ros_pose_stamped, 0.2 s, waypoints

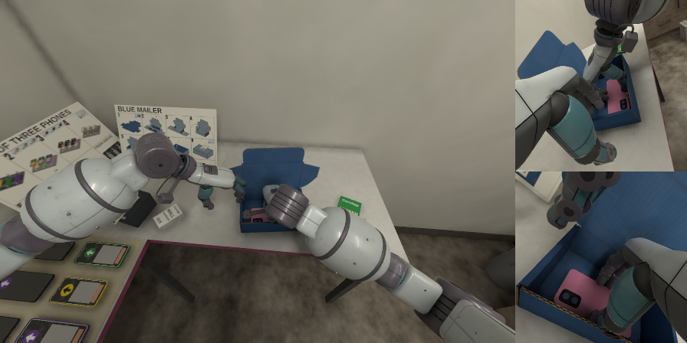R 558 -62 30, 1 0 -100, 100 0 1, 49, tips 20 22 153, 30 89 155, 6 94 155. L 538 90 139, 4 -2 -100, -30 95 -3, 69, tips 21 -13 153, 30 -102 154, 5 -103 154. Base. Head -2 47. Camera 180 -3 651, 69 -2 -73, -3 -100 0
right_pose: {position: {x: 0.5582, y: -0.0619, z: 0.0301}, orientation: {x: 0.708, y: 0.706, z: 0.002, w: 0.003}}
right_gripper: {position: 0.0491}
right_thumb: {thumb_x: 0.0198, thumb_y: 0.0219, thumb_z: 0.1532}
right_index: {index_x: 0.0300, index_y: 0.0891, index_z: 0.1545}
right_middle: {middle_x: 0.0059, middle_y: 0.0937, middle_z: 0.1549}
left_pose: {position: {x: 0.5383, y: 0.0901, z: 0.1391}, orientation: {x: -0.151, y: 0.988, z: -0.015, w: 0.017}}
left_gripper: {position: 0.0690}
left_thumb: {thumb_x: 0.0210, thumb_y: -0.0134, thumb_z: 0.1532}
left_index: {index_x: 0.0296, index_y: -0.1025, index_z: 0.1542}
left_middle: {middle_x: 0.0055, middle_y: -0.1030, middle_z: 0.1542}
base: {forward: 0.0000, left: 0.0000, turn_left: 0.000}
head: {pan: -0.034, tilt: 0.815}

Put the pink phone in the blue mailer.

right_pose: {position: {x: 0.5583, y: -0.0619, z: 0.0311}, orientation: {x: 0.708, y: 0.706, z: 0.001, w: 0.002}}
right_gripper: {position: 0.0348}
right_thumb: {thumb_x: 0.0228, thumb_y: 0.0399, thumb_z: 0.1502}
right_index: {index_x: 0.0300, index_y: 0.0801, index_z: 0.1525}
right_middle: {middle_x: 0.0059, middle_y: 0.0867, middle_z: 0.1529}
left_pose: {position: {x: 0.5386, y: 0.0901, z: 0.1389}, orientation: {x: -0.151, y: 0.988, z: -0.015, w: 0.017}}
left_gripper: {position: 0.0691}
left_thumb: {thumb_x: 0.0210, thumb_y: -0.0131, thumb_z: 0.1532}
left_index: {index_x: 0.0296, index_y: -0.1024, index_z: 0.1542}
left_middle: {middle_x: 0.0055, middle_y: -0.1038, middle_z: 0.1542}
base: {forward: -0.0001, left: -0.0010, turn_left: 0.000}
head: {pan: -0.034, tilt: 0.814}
